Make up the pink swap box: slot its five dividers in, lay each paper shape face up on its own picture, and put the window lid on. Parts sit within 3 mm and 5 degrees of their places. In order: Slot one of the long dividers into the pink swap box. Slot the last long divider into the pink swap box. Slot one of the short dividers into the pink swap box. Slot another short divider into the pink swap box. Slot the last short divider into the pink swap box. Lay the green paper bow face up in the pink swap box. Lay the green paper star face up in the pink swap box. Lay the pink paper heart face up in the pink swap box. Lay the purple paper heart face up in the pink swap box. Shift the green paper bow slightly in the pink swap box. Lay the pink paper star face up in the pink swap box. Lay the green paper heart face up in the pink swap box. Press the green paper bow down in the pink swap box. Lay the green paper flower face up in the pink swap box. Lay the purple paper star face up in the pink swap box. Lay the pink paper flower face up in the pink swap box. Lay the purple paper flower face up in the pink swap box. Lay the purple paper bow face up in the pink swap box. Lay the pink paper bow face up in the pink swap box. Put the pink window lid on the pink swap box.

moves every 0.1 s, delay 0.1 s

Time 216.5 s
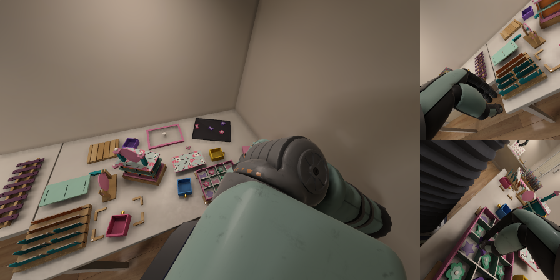C549 R529642315500600500405500470000t513532605i514547605m505537553e596588269 L382609229500600500559500419013t513474605i517448606m503448606e431618178 E441546

R500515499
R500510500
R500505500
hold
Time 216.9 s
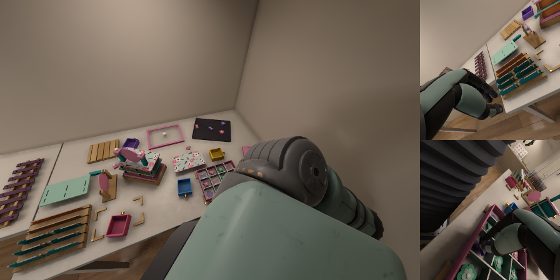C549 R529649314500600500405500468000t513532605i514547605m505537553e593591268 L382609229500600500559500419013t513474605i517448606m503448606e431618177 E441546

hold
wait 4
R500499501
hold
R500498500
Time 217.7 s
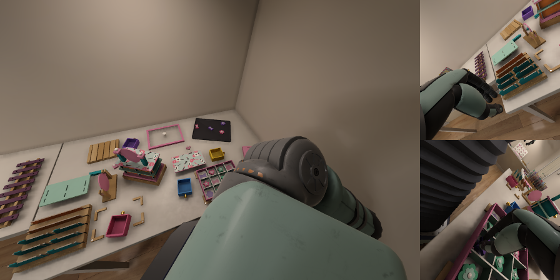C549 R530650314500600500405500468000t513532605i514547605m505537553e593592268 L382609229500600500559500419013t513474605i517448606m503448606e431618178 E441546

hold
R500499499
R500501499
R500502499
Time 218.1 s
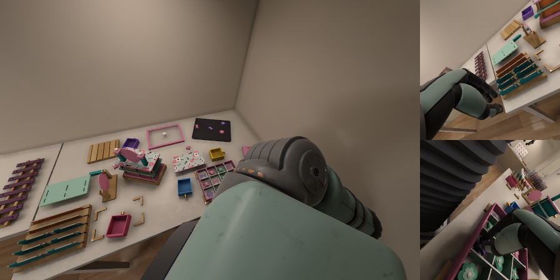C549 R530650314500600500405500468000t513532605i514547605m505537553e593592268 L382609229500600500559500419013t513474605i517448606m503448606e431618177 E441546

R500502500499501500500
R500502500t500507497m500501499
Rt500505498i501495498m500500501
Rt500500499i500500499m500498504
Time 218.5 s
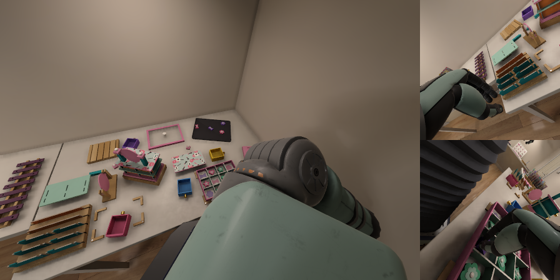C549 R530651314500600499405500469000t513532604i514547605m505538553e593592268 L382609229500600500559500419013t513474605i517448606m503448606e431618177 E441546

Rt499497500i499503500m500499508
Rt499496500i499503501
Ri499503501
Rm500500502
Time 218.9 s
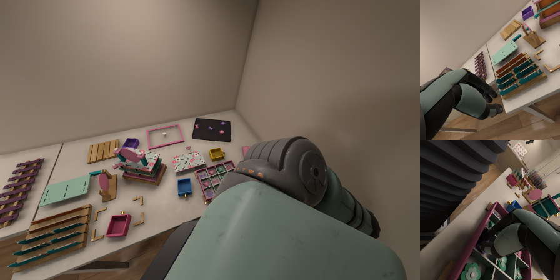C549 R530651314500600499405500469001t513529604i513550605m505536560e593592268 L382609229500600500559500419013t513474605i517448606m503448606e431618178 E441546

R500495499m500500502
R500489499
R500481500
R500476503500501500500t500497500i500503500e507490505
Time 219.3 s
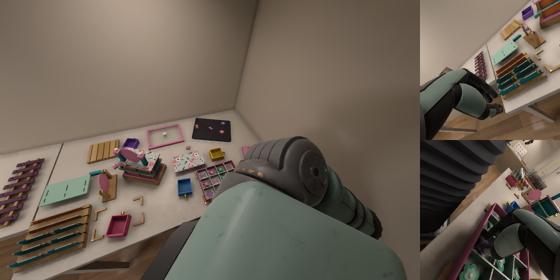C549 R530649314500600499405500469003t512528604i513551605m505536562e593591268 L382609229500600500559500419013t513474605i517448606m503448606e431618177 E441546

R500474511500504500500t501496500i500504500e506492510
R499476522500507500500
R498484535500512500500t500498500
R498491545500516500500
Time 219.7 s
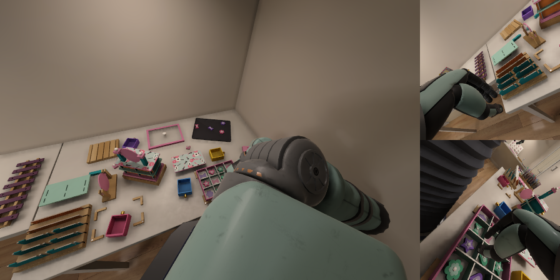C549 R529638322500600499403500477008t513525604i513554605m505537563e597587276 L382608229500600500559500419013t513474605i517448606m503448606e431618178 E441546

R498496549501517500500
R497498550501518500500e490512526
R497499551501519500500e488513526
R497499551501518500500e488511527
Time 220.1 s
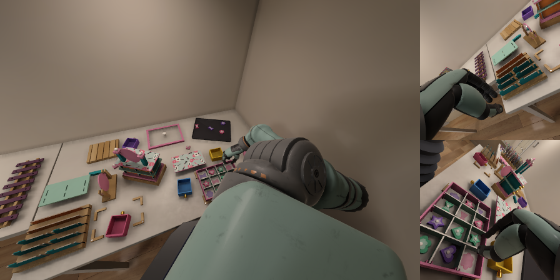C549 R528637340500600499400500500009t513524604i513555605m505537563e595590285 L382608229500600500559500419013t513474605i517448606m503448606e431618177 E441546

R498499550501518500500e487509527
R498499551501519500500e486508528
R498499551501519499500e485507529
R497499550501518499500e483506529
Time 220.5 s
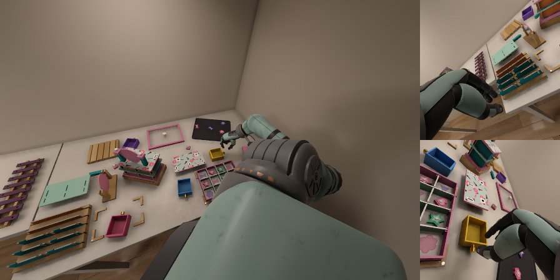C549 R527637363499600499404500528009t513524604i513555605m505537563e589593298 L382609229500600500559500419013t513474605i517448606m503448606e431618177 E441546

R497499550501518500500e481505528
R498499550501518500500e480504528
R498500550501518499500e478503529
R498502548501518499500
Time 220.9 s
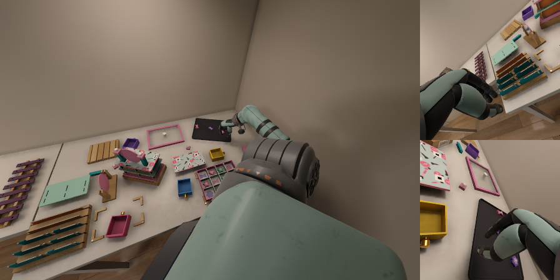C549 R526637389499600499417500555009t513524604i513555605m505537563e578595315 L382609229500600500559500419013t513474605i517448606m503448606e431618177 E441546

R498508540502515499500
R498513529502511499500
R499513516501507499500
R500510506
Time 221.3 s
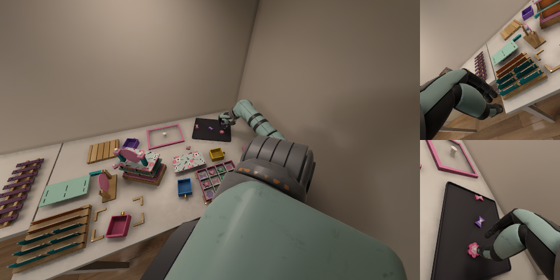C549 R525641405499600499430500571009t513524604i513555606m505537563e570597323 L382609229500600500559500419013t513474605i517448606m503448606e431618177 E441546

hold
hold
hold
hold
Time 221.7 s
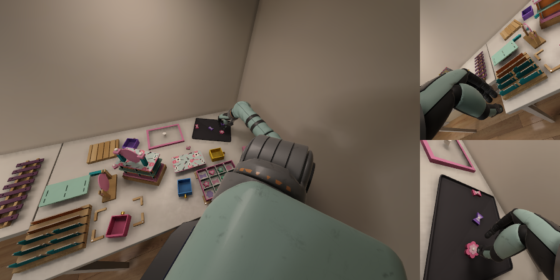C549 R525643406500600500430500572009t513524604i513555606m505537563e569597323 L382609229500600500559500419013t513474605i517448606m503448606e431618177 E441546

R500499499
R501500499
R502505499
R502510498
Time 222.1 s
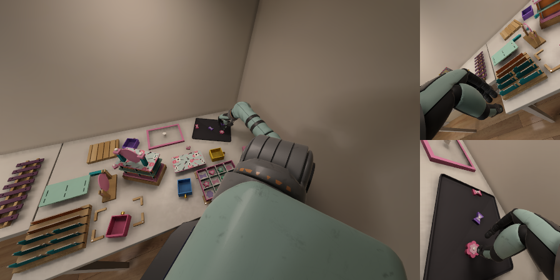C549 R526644406500600500430500572009t513524604i513555606m505537563e569598323 L382609229500600500559500419013t513474605i517448606m503448606e431618177 E441546

R502513498
R502514499
R501510499
R500506498
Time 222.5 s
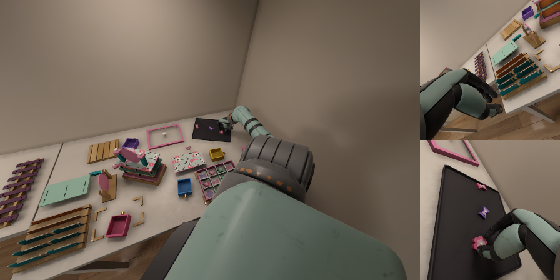C549 R526651406500600500430500572009t513524604i513555605m505537563e567600322 L382609229500600500559500419013t513474605i517448606m503448606e431618177 E441546

R500502498
hold
Rt500502500
Rt500504500
hold
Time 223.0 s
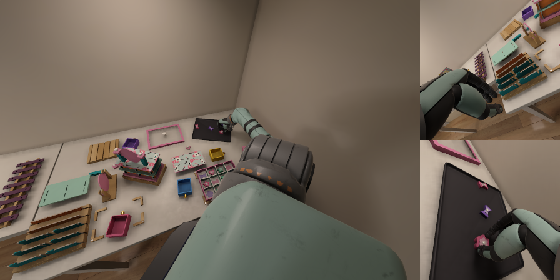C549 R526652406500600500430500572008t512525604i513555606m505537563e567600322 L382609229500600500559500419013t513474605i517448606m503448606e431618177 E441546

Rt500504500
Rt501504500i500499500
Rt501504500
Rt500505500
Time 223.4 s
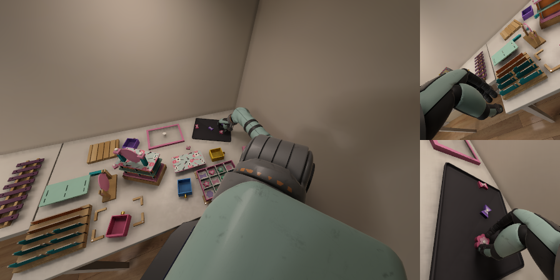C549 R526652406500600500430500572006t512528605i513556606m505537563e567600322 L382609229500600500559500419013t513474605i517448606m503448606e431618177 E441546

Rt500505500
Rt500506500
Rt500506499
Ri500497499
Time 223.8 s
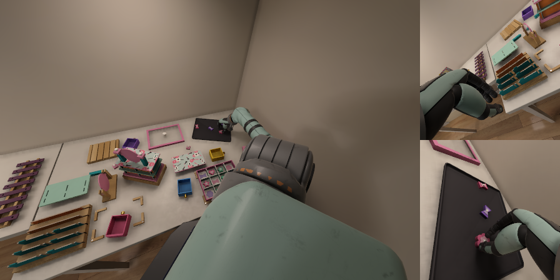C549 R526652406500600500430500572003t512531605i513556606m505537563e567600322 L382609229500600500559500419013t513474605i517448606m503448606e431618177 E441546

Rt501506497i501493498m500500499
Rt501510496i501489497m500500497
hold
Rm500500497
Rm500500497
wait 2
R501496499m500500497
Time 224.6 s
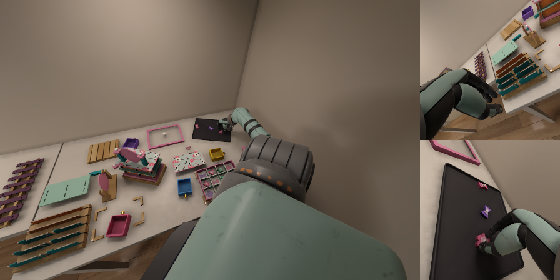C549 R526652406500600500430500572003t512530605i512556606m506537558e567600322 L382609229500600500559500419013t513474605i517448606m503448606e431618177 E441546

R501491499
R500484499t501509498i501492498
R500479499t501506499i501494499m500501498
R500481499m500501500
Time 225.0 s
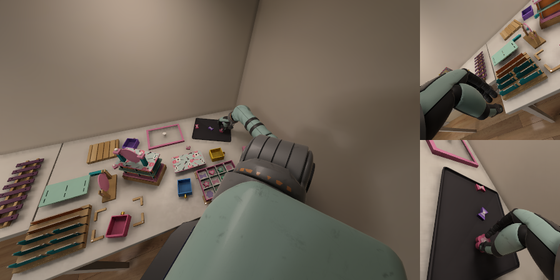C549 R526646406500600500430500572002t512531605i512555606m506537555e569598322 L382609229500600500559500419013t513474605i517448606m503448606e431618177 E441546

R501487498m500500501
R500492499m500499502
R500496499
hold
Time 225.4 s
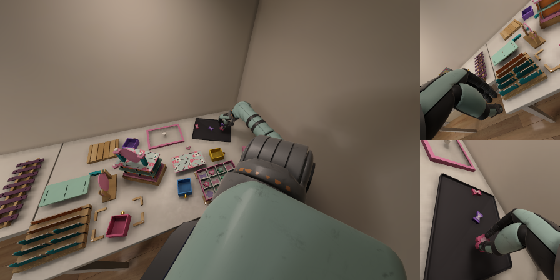C549 R526643406500600500430500572002t512531605i513555606m506537556e570597323 L382609229500600500559500419013t513474605i517448606m503448606e431618177 E441546

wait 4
R500498498
hold
hold
R501492494501498501500
R502487488501497501500t501507497i501493498e508500493
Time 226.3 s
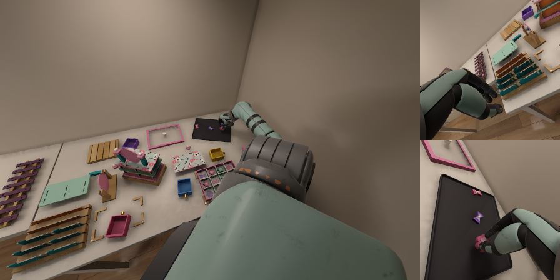C549 R526643405500600500430500572002t512531605i513555606m506537556e570597322 L382609229500600500559500419013t513474605i517448606m503448606e431618177 E441546

R503485479500495500500
R503484471500493500500
R504489462500490500500t501508498i501492498m500501499
R505495455499489500500t501509498i501491498
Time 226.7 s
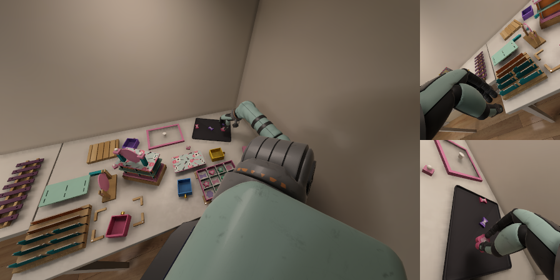C549 R527637395500600501424499565002t512531605i513555606m506537556e577596317 L382608229500600500559500419013t513474605i517448606m503448606e431618177 E441546

R505498453499488500500t501510497m500501498
R505499453500487500500e517500468
R505499453499488501500i502490497m500500498
R504499452499488501500
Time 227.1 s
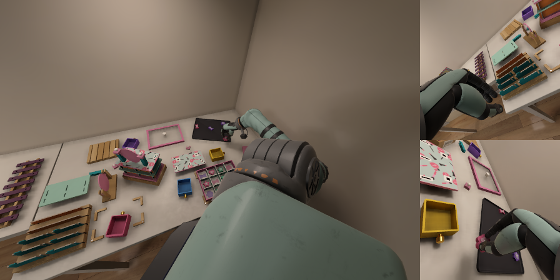C549 R530637372500600501412499548002t512531605i513555606m506538554e587595300 L382609229500600500559500419013t513474605i517448606m503448606e431618177 E441546

R504499452499487500500
R505499452499487500500
R505500454499488500500e510495468
R504502458499489500500
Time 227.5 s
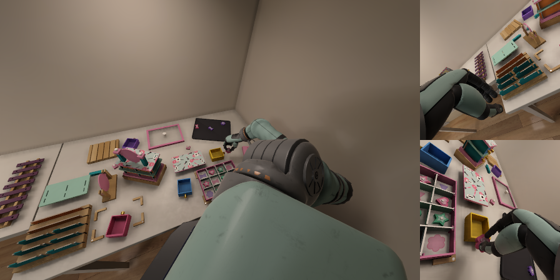C549 R531637354500600501406500533003t512531605i513555606m506537553e592592289 L382609229500600500559500419013t513474605i517448606m503448606e431618177 E441546

R503509467499492500500
R502516476499494500500
R501520486499496500500
R501521494
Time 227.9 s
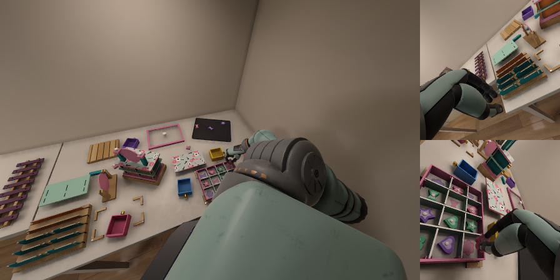C549 R532642342500600500402500522003t512531605i513555606m506537553e593592278 L382608229500600500559500419013t513474605i517448606m503448606e431618178 E441546

R500517498
R500511499e493509496
R500505500e495506498
hold
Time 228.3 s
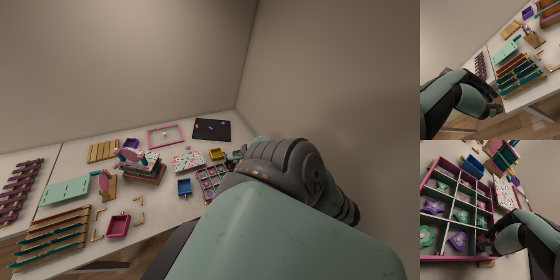C549 R533649341500600500402500521003t512531605i513555606m506537553e590596275 L382608229500600500559500419013t513474605i517448606m503448606e431618177 E441546

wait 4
R500499500
hold
hold
R499500500
R499502500
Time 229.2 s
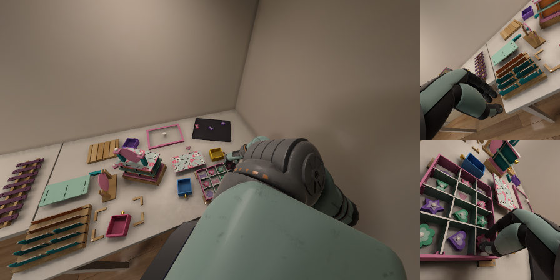C549 R533650341500600500402500522003t512531605i513555606m506537553e590597276 L382608229500600500559500419013t513474605i517448606m503448606e431618177 E441546

R499503500
R499503500501501500500
Rt501506498i500492498m500500502
Rt501500499i500496499m500499506
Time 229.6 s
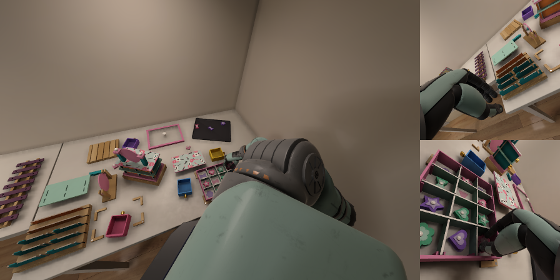C549 R532651341500600500403500522003t512530605i513555606m506537553e589598275 L382608229500600500559500419013t513474605i517448606m503448606e431618177 E441546

Rt501495500i500498500m500499507
Ri500499500m500500504
Rt500496500m500500502
Rm499500502
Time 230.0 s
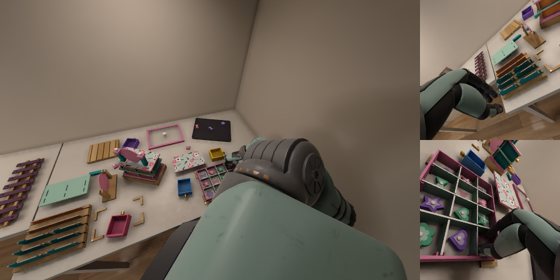C549 R532651341500600500403500522006t513526605i513553606m506537559e589598275 L382608229500600500559500419013t513474605i517448606m503448606e431618177 E441546

R500494499t500499500
R500488500m500500502
R500481500
R500475502t500499500i500502500
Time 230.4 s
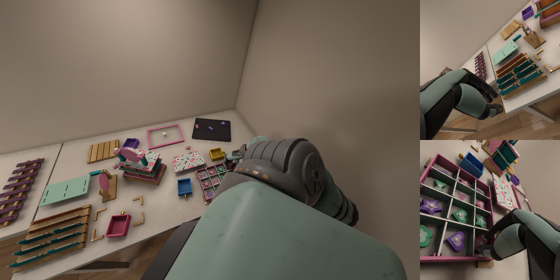C549 R532648342500600501403500522007t512525605i513553606m505536561e590597276 L382608229500600500559500419013t513474605i517448606m503448606e431618177 E441546

R500473513500502501500
R499476525500505501500i500501500
R499484538500507500500e497500532
R498492548500509500500
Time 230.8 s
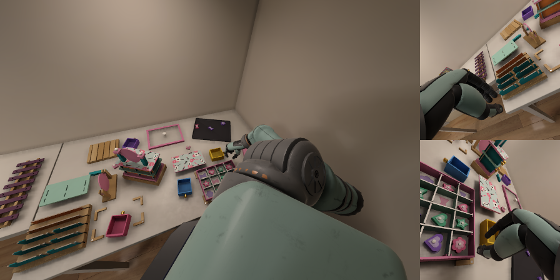C549 R532637352499600500404499529009t512524605i513555606m506536562e593592287 L382608229500600500559500419013t513474605i517448606m503448606e431618178 E441546

R498497552500510500500
R498498553500510500500
R498498553501510500500
R498498552501510499500e479505536
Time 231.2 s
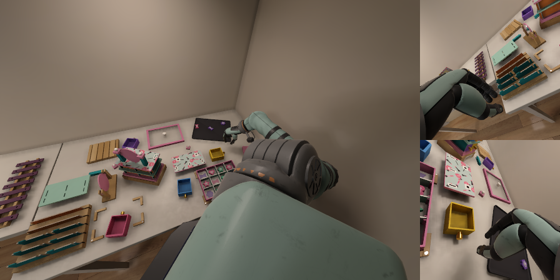C549 R531637373499600499409499541009t512524605i513555606m506536562e589593300 L382608229500600500559500419013t513474605i517448606m503448606e431618177 E441546

R498499552501510499500
R498499552501510500500
R498499552501510500500
R498499552501510499500
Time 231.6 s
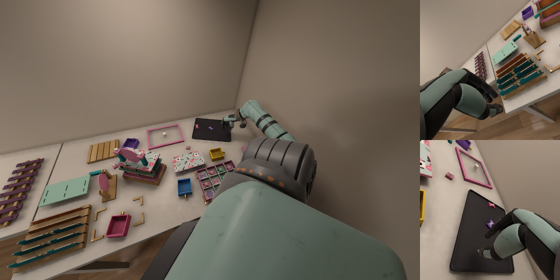C549 R530637396499600499416499554009t512524605i513555606m506536562e579593316 L382608229500600500559500419013t513474605i517448606m503448606e431618177 E441546

R498499552501510499500
R498500550502510499500
R499507543502509499500
R499513533501507499500
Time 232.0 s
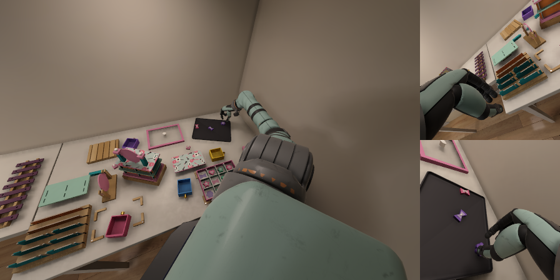C549 R530638419499600500425500566009t512524605i513555606m506536562e565590333 L382608229500600500559500419013t513474605i517448606m503448606e431618177 E441546

R499514518501504499500
R500510506
R501505500
hold
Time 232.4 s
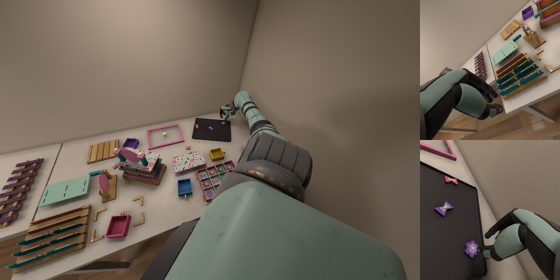C549 R530643426499600500428500569009t512524605i513555606m506536562e554588340 L382608229500600500559500419013t513474605i517448606m503448606e432618177 E441546

hold
hold
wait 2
R500498498
R500498497
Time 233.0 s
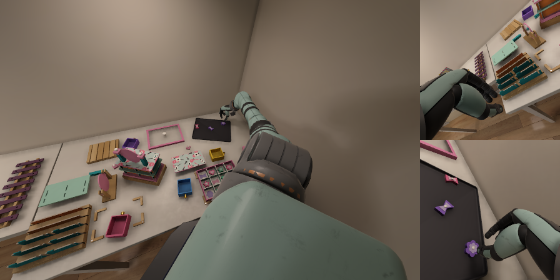C549 R529644426500600500428500569009t512524605i513555606m506536562e553588340 L382608229500600500559500419013t513474605i517448606m503448606e431618177 E441546

hold
hold
hold
R501504499
